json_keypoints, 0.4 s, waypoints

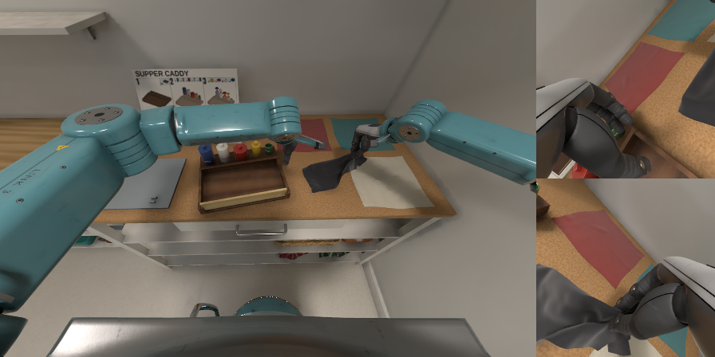R 578 -293 938, 1 0 -100, 99 14 1, 0, tips 15 39 125, 22 51 126, 5 51 126. L 548 -61 963, 2 0 -100, -98 17 -2, 45, tips 15 -17 125, 21 -77 125, 4 -76 126. Base. Head 0 52. Camera 142 0 1357, 62 0 -79, 0 -100 0
{"right": {"points": [576.6, -293.5, 1057.8, 568.5, -294.6, 937.7, 588.3, -291.7, 938.0], "thumb": [15.3, 39.2, 125.4], "index": [21.9, 51.2, 125.9], "middle": [4.9, 51.0, 126.0]}, "left": {"points": [544.9, -60.0, 1082.9, 515.9, -55.0, 962.1, 579.5, -66.1, 963.7], "thumb": [14.7, -17.0, 124.6], "index": [21.1, -76.7, 125.4], "middle": [3.9, -76.4, 125.6]}, "base": [0.0, 0.0, 0.000], "head": [0.002, 0.907]}

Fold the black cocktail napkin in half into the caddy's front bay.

{"right": {"points": [558.1, -287.0, 1057.3, 549.9, -288.2, 937.2, 569.7, -285.3, 937.5], "thumb": [18.5, 68.9, 111.8], "index": [18.8, 30.4, 115.7], "middle": [4.7, 41.0, 120.5]}, "left": {"points": [545.1, -61.0, 1082.8, 516.0, -55.9, 962.1, 579.6, -67.0, 963.6], "thumb": [14.8, -16.8, 124.6], "index": [21.0, -76.8, 125.4]}, "base": [16.4, -6.1, 0.000], "head": [0.000, 0.907]}
